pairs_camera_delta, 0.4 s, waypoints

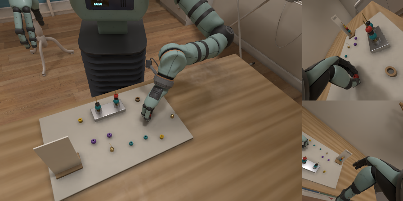R -280 -167 465, -8 64 76, 13 76 -63, 81, tips 13 -10 103, 18 89 104, 3 90 105. L -6 45 654, -8 64 76, 46 -65 60, 12, tips 13 -28 104, 20 -52 105, 5 -53 105. Camera 1401, 8 -65 -76

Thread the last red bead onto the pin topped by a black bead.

R: position x=-1 y=+0 z=+0 | L: position x=+0 y=+0 z=+0 grip=-12 thumb thumb_x=+0 thumb_y=-5 thumb_z=-2 index index_x=-1 index_y=+4 index_z=-1 middle middle_x=+0 middle_y=+3 middle_z=+0
